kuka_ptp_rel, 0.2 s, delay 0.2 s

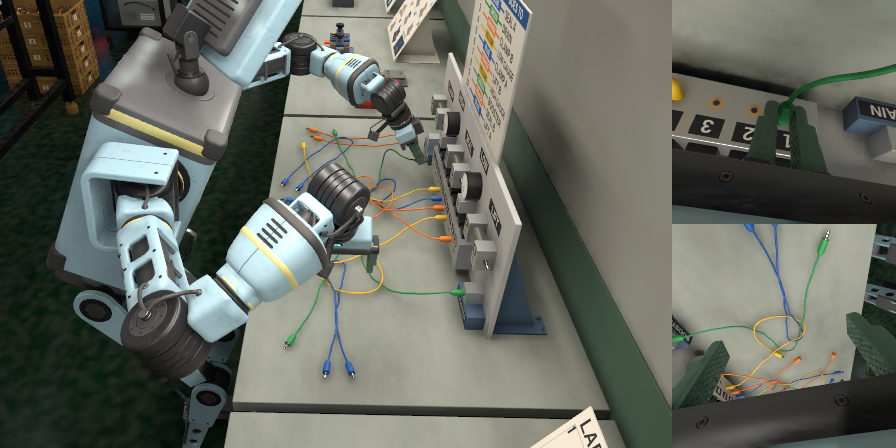R joints 109 75 -57 113 115 -102 -45, 406 -342 239, 0 34 -94, -100 1 0, 110. L joints 117 49 -98 93 69 -62 49, 644 291 84, 49 -2 -87, 2 100 0, 13. Torso joints 415. Base. Camera 393 -1113 912, 1 80 -60, 100 0 2

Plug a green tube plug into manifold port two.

L: PTP_REL {A1 -0.35, A2 -0.31, A3 -0.01, A4 0.31, A5 -0.98, A6 0.36, A7 0.95}
L: GRIP(0.3)
